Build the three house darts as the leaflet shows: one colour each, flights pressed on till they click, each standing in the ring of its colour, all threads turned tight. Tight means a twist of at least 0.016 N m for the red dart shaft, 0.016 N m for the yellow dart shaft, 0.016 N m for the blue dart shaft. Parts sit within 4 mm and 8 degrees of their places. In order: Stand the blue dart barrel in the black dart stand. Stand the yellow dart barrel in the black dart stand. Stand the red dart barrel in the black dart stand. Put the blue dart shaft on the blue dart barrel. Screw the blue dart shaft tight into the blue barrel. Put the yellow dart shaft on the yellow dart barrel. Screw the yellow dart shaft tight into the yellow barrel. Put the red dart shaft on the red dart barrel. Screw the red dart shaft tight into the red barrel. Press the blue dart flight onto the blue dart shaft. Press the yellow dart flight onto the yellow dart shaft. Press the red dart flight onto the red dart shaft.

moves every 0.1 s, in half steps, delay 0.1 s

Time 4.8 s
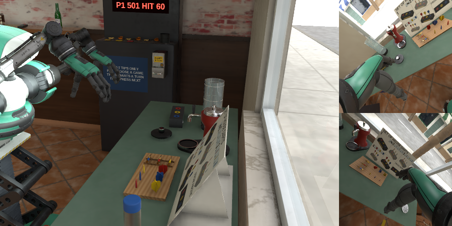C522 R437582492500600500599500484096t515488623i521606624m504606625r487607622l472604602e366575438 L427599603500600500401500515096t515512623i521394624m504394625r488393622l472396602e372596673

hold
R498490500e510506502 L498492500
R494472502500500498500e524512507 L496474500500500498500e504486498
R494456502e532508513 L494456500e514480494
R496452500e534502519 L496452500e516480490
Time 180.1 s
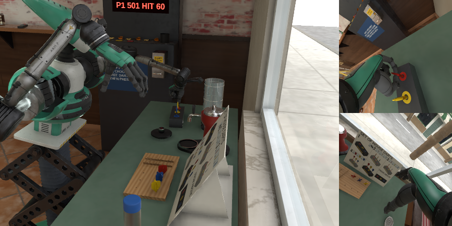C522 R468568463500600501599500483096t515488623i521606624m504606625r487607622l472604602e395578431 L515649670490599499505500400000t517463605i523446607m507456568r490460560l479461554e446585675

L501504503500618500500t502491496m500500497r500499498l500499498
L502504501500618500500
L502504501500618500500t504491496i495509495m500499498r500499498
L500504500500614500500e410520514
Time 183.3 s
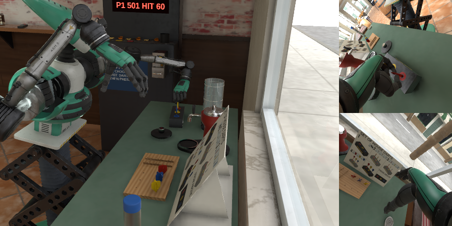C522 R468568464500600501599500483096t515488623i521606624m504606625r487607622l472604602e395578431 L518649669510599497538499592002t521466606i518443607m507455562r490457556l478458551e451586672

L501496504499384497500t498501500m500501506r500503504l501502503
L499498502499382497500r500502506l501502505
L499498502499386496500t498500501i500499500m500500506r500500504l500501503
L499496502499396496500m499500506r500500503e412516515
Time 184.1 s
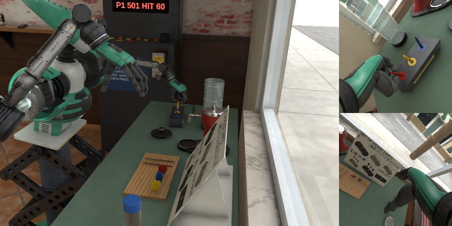C522 R468568464500600501599500483096t515488623i521606624m504606625r487607622l472604602e395578431 L517649671503600509408499538006t518468607i518438608m506457573r490459564l478461557e412590686

L498498499501416498500
L498498499501412498500
L498498499503404499500l501500501
L498498499502396501500
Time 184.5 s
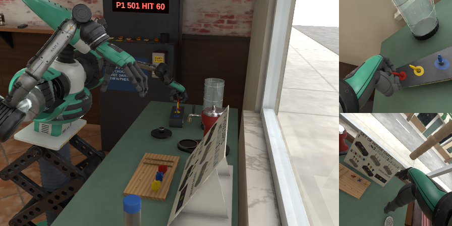C522 R468568464501600501599500483096t515488623i521606624m504606625r487607622l472604602e396579431 L516649671497600509403499474006t518468607i518438608m506457574r490459565l478461559e412589686

L498498499502388501500
L499500497502384501500e599488478
L499500496502384501500
L499496496504384501500e602480460
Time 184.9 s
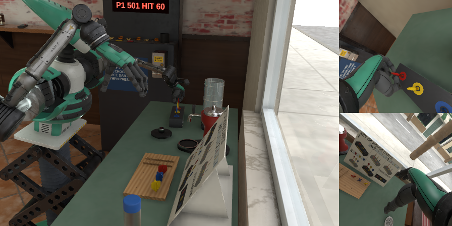C522 R468567464501600501599500483096t515488623i521606624m504606625r487607622l472604602e395578431 L516649670492600503455499411006t518468607i518438608m506457574r490459566l479461560e428588683

L498500495503384503500
L501496496503384503500
L499500496501398503500
L498498495501442503500
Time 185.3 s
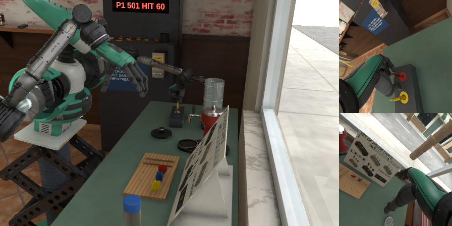C522 R469568463500600501599500483096t515488623i521606624m504606625r487607622l472604602e395579431 L515649669491600497529499404006t518468607i518438608m506457574r490459566l479461560e448586674

L497498497499482502500
L498498499
hold
Lt499496500i500504500
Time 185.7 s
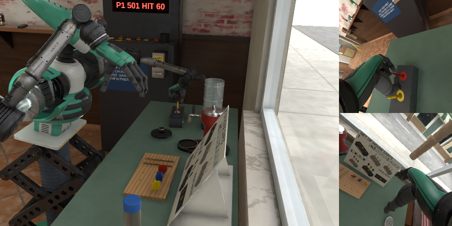C522 R468568464501600501599500483096t515488623i521606624m504606625r487607622l472604602e395579431 L515649669491599494553500415006t518468607i518438608m506457574r490459566l479461560e452586671

Lt500495500i501505500
hold
Li500505500
Li500505500
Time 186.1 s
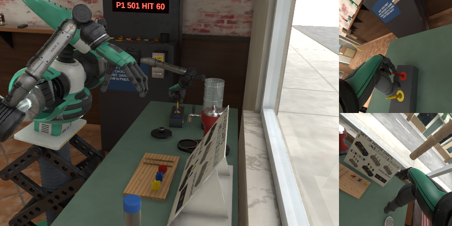C522 R468568464500600501599500483096t515488623i521606624m504606625r487607622l472604602e395579431 L515649669491599494552500415000t518464607i519442608m506457574r490459566l479461560e452586671

Lt500499500
Lt500501499i500501499
Lt500498497i501503497m500500497r500500498l500500498
Lt500495496i501505496r500500497
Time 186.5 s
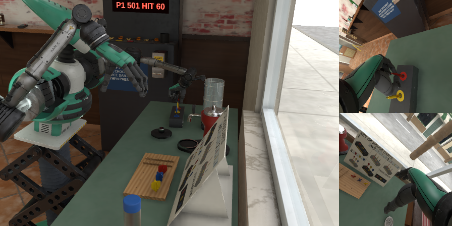C522 R468568464500600501599500483096t515488623i521606624m504606625r487607622l472604602e395579431 L515649669491599494552500415000t518464607i519445608m506457574r490459566l479461559e452586671

Lm500500497l501500497
L500500500t501493497i501506497m500500497r500500497
L500502500m500500497r500500497l501499498
L500504500500514500500m500500497l500500498
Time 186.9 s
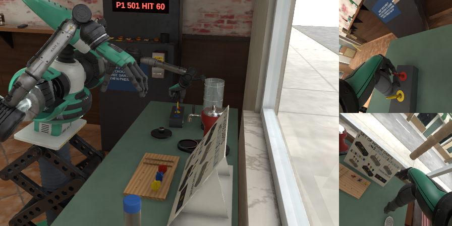C522 R468568464501600501599500483096t515488623i521606624m504606625r487607622l472604602e395579431 L515649669491599494552500415000t517463605i519446607m506457570r490459562l479461556e452586670

L499504502500558500500t501493497i501507497m500500497r500500497l500500498
L499502504498598499500t501492496i501508496m500500497l500500498
L499502504498614499500t502491496i502509496m500500497r500499497l500499498
L499504504500616500500m500500497l500499498
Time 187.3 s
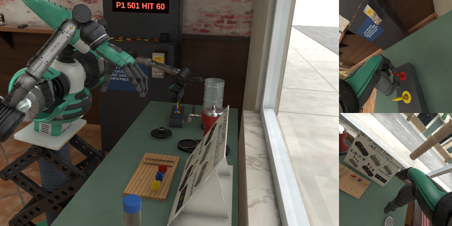C522 R468568463500600501599500483096t515488623i521606624m504606625r487607622l472604602e395579431 L515649670490599499505499400000t517463605i519446607m506456566r490459559l479460554e446587675

L501504503500616500500r500499498l500499498
L502504501500618500500m500499498
L503504499500618500500
L501504498500614500500i498510494m500499499r499499499l500499499
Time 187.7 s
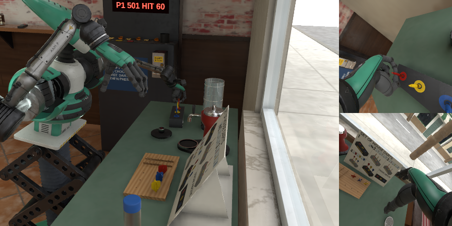C522 R468568464500600501599500483096t515488623i521606624m504606625r487607622l472604602e395579431 L516649671493599508427500432000t517463606i523446608m506456563r490458557l478459552e426588684

Re501500498 L501504498498606499500e431510509
L498506499498598499500
L500504500498590499500i502509495r500499500
L500504500498586499500
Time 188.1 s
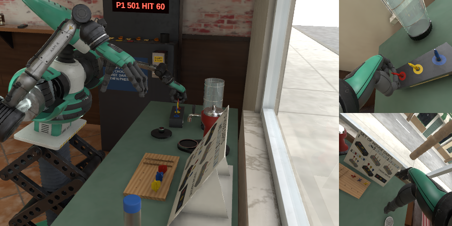C522 R468568463501600501599500483096t515488623i521606624m504606625r487607622l472604602e395579431 L517650671500599511400500502000t517463605i519446607m506455563r490458556l478458551e411590686

L501504498498584499500
L499504497500584500500
L499504497499588502500
L499506497499594502500
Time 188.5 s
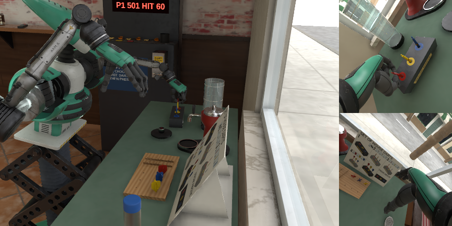C522 R468568464501600501599500483096t515488623i521606624m504606625r487607622l472604602e395579431 L518649670506599509420500560000t517463605i520446608m506455563r490457556l478458551e413589686

L499506497497604501500
L498506499497614501500e602484475
L498506499499616502500
L498504499499616502500
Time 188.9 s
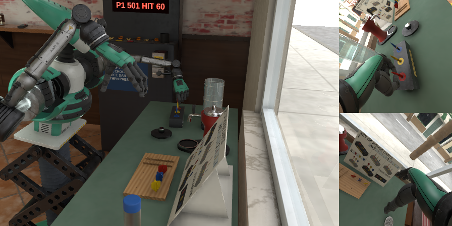C522 R468568463501600501599500483096t515488623i521606624m504606625r487607622l472604602e395578431 L518649669511599501487500599000t517462605i520446608m506455563r490457556l478458551e430588682

L496506499499616502500e612494436
L496506499499616502500
L496506501499618502500
L496504501499600502500
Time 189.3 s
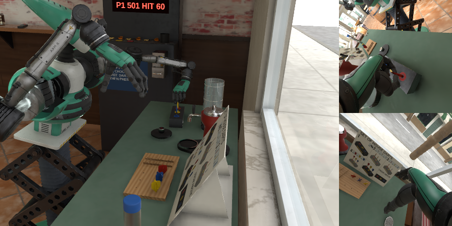C522 R468568463501600501599500483096t515488623i521606624m504606625r487607622l472604602e395578431 L517649668509599493567499574000t518462605i520446608m506455563r490457556l478458551e453586670

L497504501501554503500
hold
hold
hold
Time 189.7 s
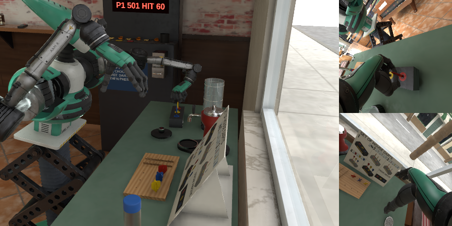C522 R468568463501600501599500483096t515488623i521606624m504606625r487607622l472604602e395578431 L517649668505599491589500546000t518463605i520446608m506455563r490457556l478458551e460587663

L499500502t502495498i501506497
L499496502500492500500t500499500i500501500
L501496503500452500500t500501500i500499500e481492518
L501498503501408498500t500502500i500498500
L501498504501388498500t500503500i500498500
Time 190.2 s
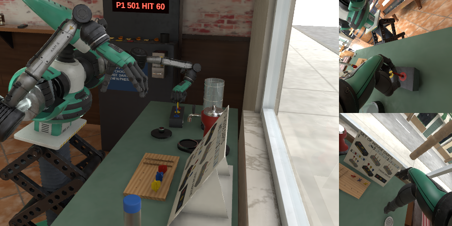C522 R469568463500600501599500483096t515488623i521606624m504606625r487607622l472604602e395578431 L517649668506599492581500559000t518463606i520445608m506455563r490457556l478458551e459586665

L501496504501384498500t500503500i500497500
L499496502499384497500t500504500i499496500
L499496502499384497500i499495500m500500502r500501501l500501501
L499498502499384497500t500501500m500501506r500500503
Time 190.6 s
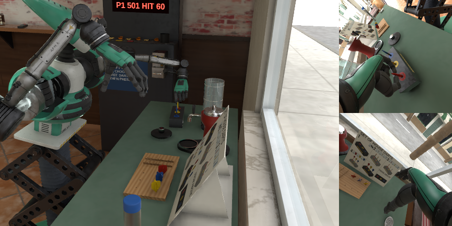C522 R468568464500600501599500483096t515488623i521606624m504606625r487607622l472604602e395578431 L518649669510600500509499600003t518467606i520442608m506455563r490457556l478458551e440586679

L499498504499384496500i499498500r500501504l501502505
L499496504499394496500m500500506r500501503l501501503e409518516
L499496502499406496500m500500506r500503504l501501506
L500498500501412496500r500502504l500501504
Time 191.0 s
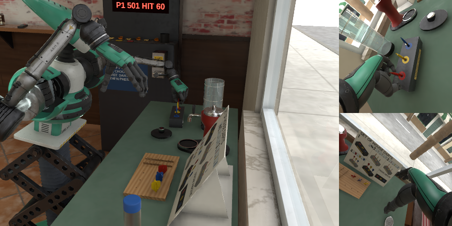C522 R468568464500600501599500483096t515488623i521606624m504606625r487607622l472604602e395578431 L517649671507600507432499573005t518468606i518438608m506456569r490458560l478460554e418589685

Re501500498 L498498499501414498500l500501504e465504502
L497498501501416498500t500500501m500500501r500500502l500500502
L497498501501416498500m500500501r500500502
L498498499501412498500
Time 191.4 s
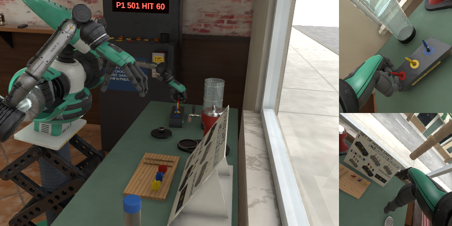C522 R468568464501600501599500483096t515488623i521606624m504606625r487607622l472604602e396579431 L517649671501599510401499517005t518468606i518438608m506456573r490460564l478461559e410590686

L498498499503406499500
L498500499502396501500
L498498499502388501500
L499498497502384501500
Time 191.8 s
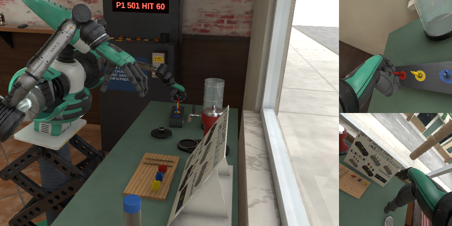C522 R468568464501600501599500483096t515488623i521606624m504606625r487607622l472604602e396579431 L515649671495600508414499449005t518468607i518438608m506456574r490460565l478461559e418589685

L499500497504384501500e607484469
L499500496503384503500
L499496496503384503500
L498500495501384503500e583492452
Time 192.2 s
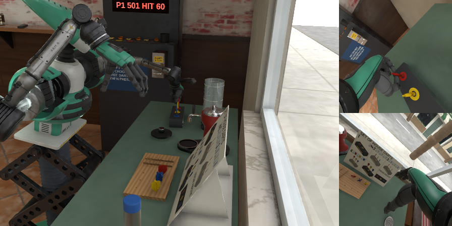C522 R468568464501600501599500483096t515488623i521606624m504606625r487607622l472604602e395578431 L515649670491600501484499401005t518468607i518438608m506456574r490460565l478461559e438586679

L498498495501396503500
L499496496501438503500
hold
hold
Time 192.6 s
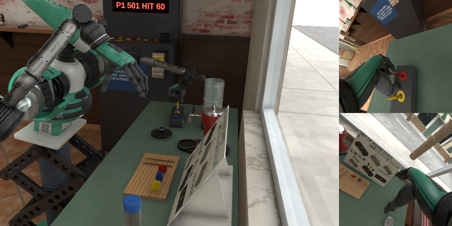C522 R469568464500600501599500483096t515488623i521606624m504606625r487607622l472604602e395578431 L515649669492600495551500414005t518468607i518438608m506456574r490460565l478461559e452586671

hold
L500500500500500500500t500497500i500504500
Lt500495500i501505500
Li501505500
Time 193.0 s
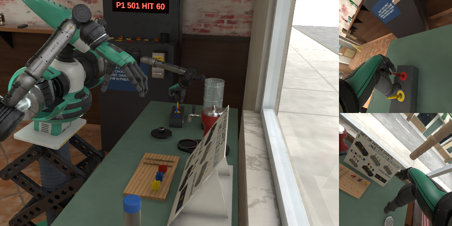C522 R468568464501600501599500483096t515488623i521606624m504606625r487607622l472604602e395578431 L515649669491599495552500415005t518467607i518439608m506456574r490460565l478461559e452586670

Li501506500
Li500505500
Lt500503499i500501499
Lt500499497i500502497m500500499l501500499
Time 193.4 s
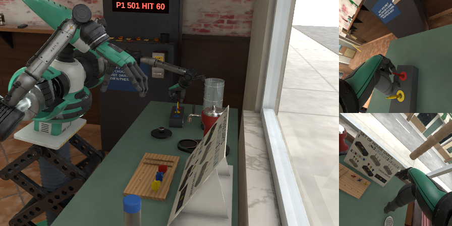C522 R468568464501600501599500483096t515488623i521606624m504606625r487607622l472604602e395578431 L515649669491599495552500415000t518464607i519445609m506456574r490460565l478461559e452586670

Lt501495496i501505496m500500497r500500497l501500497
Lt501492496i502507496
L500502500m500500497r500500497
L500504500500510500500t501492497i501508496m500500497r500500497l500500498
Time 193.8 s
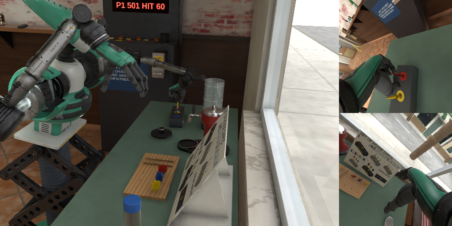C522 R468568464500600501599500483096t515488623i521606624m504606625r487607622l472604602e395578431 L515649669491599495552500415000t518464605i519446607m506456572r490460563l479461557e452586670

L501504503500552500500m500500497l500500498
L501502504498594499500i500509495m500500497r500500497l500499498
L499502504497612501500m500500497r500499497l501499498
L499502502499616502500m500500497l500499498
